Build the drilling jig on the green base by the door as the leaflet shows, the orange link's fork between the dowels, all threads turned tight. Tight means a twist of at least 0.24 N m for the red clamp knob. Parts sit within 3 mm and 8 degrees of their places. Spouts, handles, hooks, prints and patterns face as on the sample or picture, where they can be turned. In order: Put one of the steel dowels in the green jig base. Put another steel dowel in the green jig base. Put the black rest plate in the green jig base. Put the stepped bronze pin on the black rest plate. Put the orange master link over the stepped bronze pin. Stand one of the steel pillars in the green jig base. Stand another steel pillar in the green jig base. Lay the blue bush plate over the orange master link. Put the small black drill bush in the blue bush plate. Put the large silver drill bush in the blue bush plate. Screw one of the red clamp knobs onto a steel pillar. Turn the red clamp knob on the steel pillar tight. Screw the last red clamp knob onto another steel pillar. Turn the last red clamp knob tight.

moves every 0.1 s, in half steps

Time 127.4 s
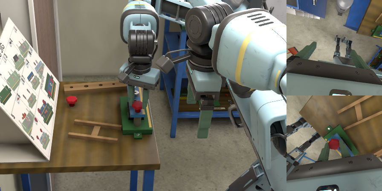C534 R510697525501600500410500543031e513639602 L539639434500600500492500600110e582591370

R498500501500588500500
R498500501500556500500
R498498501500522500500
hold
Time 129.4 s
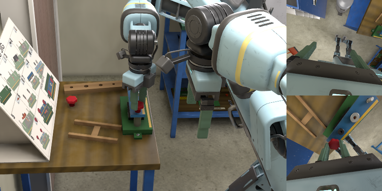C534 R510697525501600500557500582031e513636602 L539639433500600500492500600110e582591370

hold
hold
R498498501503538501500
R498498501503576501500
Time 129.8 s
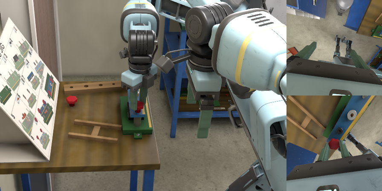C534 R510697525501600500572500569031e513636602 L539639434500600500492500600110e582591370

R498498501501594502500
R498498501500588500500e501492497
R498498501500556500500
hold
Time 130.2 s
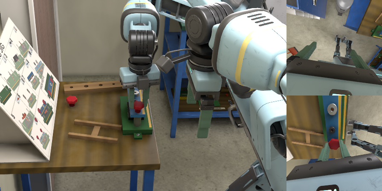C534 R510697525500600500596500527031e513635602 L539639434500600500492500600110e582591370

hold
R498498501502500499500
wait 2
R498498501500500500514
hold
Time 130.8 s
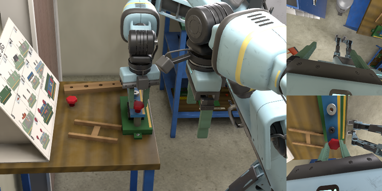C534 R510697525500600500597500525038e513635602 L539639434500600500492500600110e582591370

hold
R500500500502498499500
R500500500502492499500
R500500500500460500500
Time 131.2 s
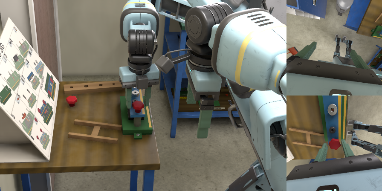C534 R510696525500600501596499527045e513635601 L539639434500600500492500600110e582591370

R500500500500426500500
R501500502500410500500e501502502
R500500500500408500500
R500500500500406500500
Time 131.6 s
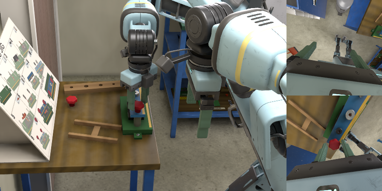C534 R510696525500600500564499577045e513636602 L539639434500600500492500600110e582591370

R500502500500412500500
R500502500500444500500
R500500500500478500500
hold
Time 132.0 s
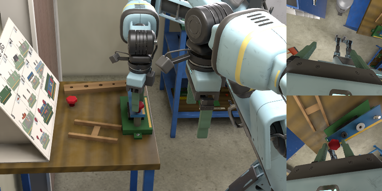C534 R510697525500600500526500597045e513638602 L539639434500600500492500600110e582591370

R500498500500500500460
R500500500500502500460
R500500500500502500462
hold
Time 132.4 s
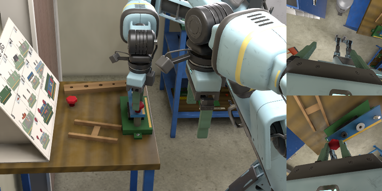C534 R510696525500600500526500596032e513638602 L539639434500600500492500600110e582591370

R500500500500506500500e501492502
R500500500500538500500e501492502
R500500500500574500500
R500500500500592500500
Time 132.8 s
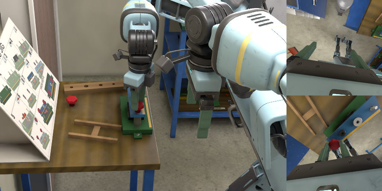C534 R510696525500600500552499586032e513637602 L539639434500600500492500600110e582591370

R500500500500588500500e501494502
R500500500500556500500
hold
R499500498500504500500
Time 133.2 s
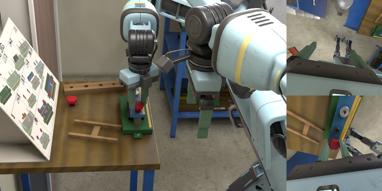C534 R510696525501600500582499557032e513636602 L539639434500600500492500600110e582591370

hold
hold
R499500498500500500513
hold
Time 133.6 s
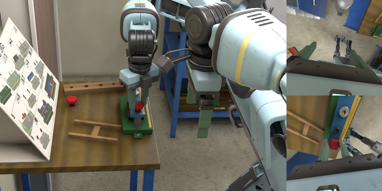C534 R510696525501600501582499557032e513636602 L539639434500600500492500600110e582591370

hold
hold
R501500502500494500500
R501500502500462500500
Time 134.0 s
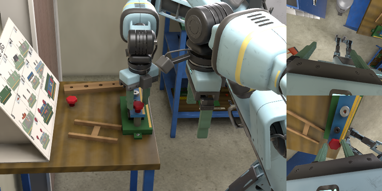C534 R510696525501600501581499558045e513636601 L539639434500600500492500600110e582591370

R500500500500426500500
R500500500500410500500e500502500
R500500500500406500500
R500500500500406500500
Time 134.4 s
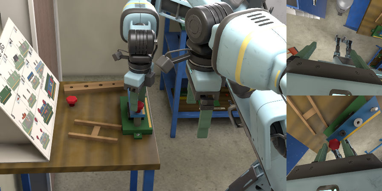C534 R510696525500600501542499591045e513637602 L539639434500600500492500600110e582591370

R500502500500412500500
R500500500500444500500
R500500500500478500500
hold
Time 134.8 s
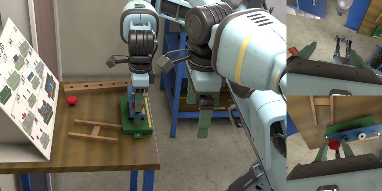C534 R510696525500600501492500600045e513638602 L539639434500600500492500600110e582591370

R500500500500500500460
R500500500500502500460
R500500500500502500460
hold
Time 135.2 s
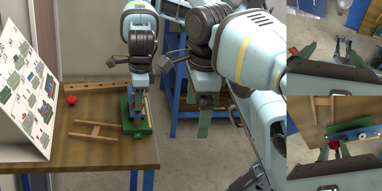C534 R510697525500600500492500600033e513638602 L539639433500600500492500600110e582591370

R500500500500506500500e501490502
R500500500500540500500
R500500500500576500500
R500500500500592500500
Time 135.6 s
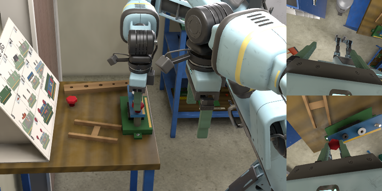C534 R510697525500600500518500598033e513637602 L539639434500600500492500600110e582591370

R500500500500592500500e501494502
R500500500500562500500
hold
R500500500500512500500
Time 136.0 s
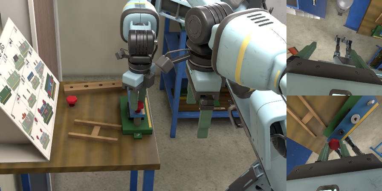C534 R510697525500600501554499584033e513636602 L539639434500600500492500600110e582591370

hold
R500500500500510500513
hold
hold
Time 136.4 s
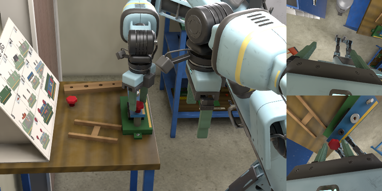C534 R510697525500600501556499583045e513636601 L539639434500600500492500600110e582591370

hold
R500496500
R498476501500500500500
R495458503500494500500
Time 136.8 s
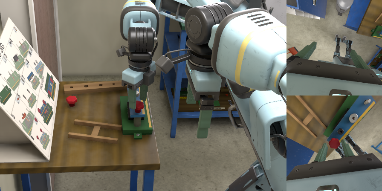C534 R510693525500600501557499582046e513635602 L539639434500600500492500600110e582591370

R482462509500476500500
R468476516500456500505
R452494526500436500500
R443506533501422502500e511512519
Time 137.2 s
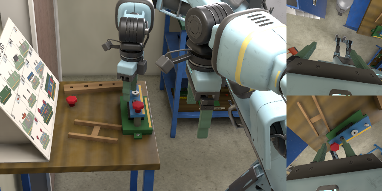C534 R502689529500600500524500597051e515634604 L539639434500600500492500600110e582591370

R439514534501416502500e511512517
R437514535501412502500e510512515
R436514534500412500500
R436514534500412500500
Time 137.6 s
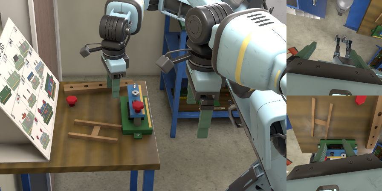C534 R488692536500600500461500592051e517637608 L539639434500600500492500600110e582591370

R437514535501412502500
R437514535501412502500
R438514533500410500500
R438514533500412500500e495506494
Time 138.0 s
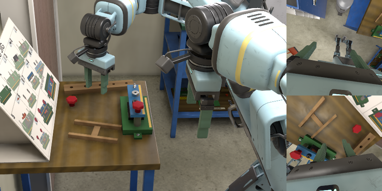C534 R476695543500600499418500557051e517641608 L539639434500600500492500600110e582591370

R438514533500412500500e494500492
R439512534500412500500e494506492
R439512534500412500500e488512486
R439516534502414499500e487512482
